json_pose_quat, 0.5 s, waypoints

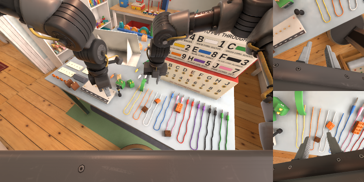R 503 -92 173, -1 0 -100, -7 -100 0, 43. L 399 135 233, 0 0 -100, -92 -38 0, 36. Base. Head 0 55. Camera 122 0 622, 57 0 -82, 0 -100 0
{"right": {"position": [0.503, -0.092, 0.173], "rotation": [0.000, -0.999, 0.033, 0.005], "gripper": 0.043}, "left": {"position": [0.399, 0.135, 0.233], "rotation": [0.000, -0.832, 0.555, -0.002], "gripper": 0.036}, "base": [0.000, 0.000, 0.000], "head": [-0.001, 0.960]}

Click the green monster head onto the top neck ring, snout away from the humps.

{"right": {"position": [0.603, -0.051, 0.109], "rotation": [-0.001, -0.988, 0.157, -0.001]}, "left": {"position": [0.399, 0.135, 0.232]}, "head": [-0.002, 0.960]}
